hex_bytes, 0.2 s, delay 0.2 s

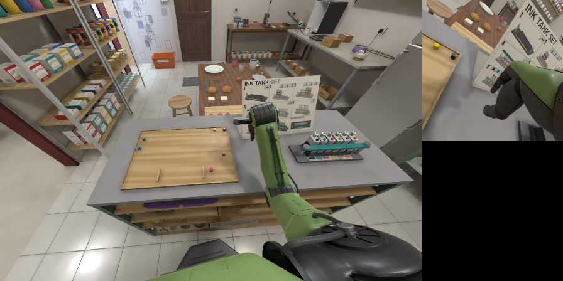R 191 472 456, 13 99 -2, 18 0 98, 18, tips 15 23 124, 15 70 125, 6 44 74, -10 40 66. Base. Camera 584, 0 75 66, 100 0 0

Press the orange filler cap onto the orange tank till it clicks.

A4072386A7E78A5659CEC800800800800800800800800800800800800800800800
